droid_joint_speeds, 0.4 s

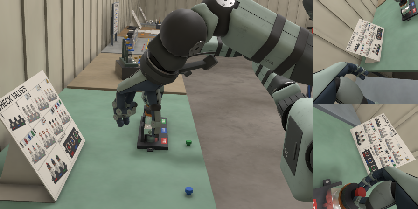R joints 149 48 35 87 42 -34 -76, 551 -311 162, 0 0 -100, 83 56 0, 18, tips 13 23 105, 20 53 106, 6 54 105, -8 36 49. L joints 162 36 28 65 60 -61 -90, 504 347 315, -1 0 -100, -82 57 1, 66, tips 13 0 105, 20 -79 106, 5 -78 106, -8 -34 55. Torso joints 622. Base. Camera 412 970 547, 9 -95 -29, -99 -11 5

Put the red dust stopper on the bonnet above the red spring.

[0.00, 0.00, 0.00, 0.00, 0.00, 0.00, 0.00, 0.61, -0.001, -0.017, 0.000, 0.000, 0.021, 0.000, 0.000, 0.014, 0.000, 0.000, -0.003, 0.008, 0.00, 0.00, 0.00, 0.00, 0.00, 0.00, 0.00, 0.18, 0.000, 0.000, 0.000, 0.000, 0.000, 0.000, 0.000, 0.000, 0.000, 0.000, 0.000, 0.000, 0.000, 0.000, 0.000, 0.000]
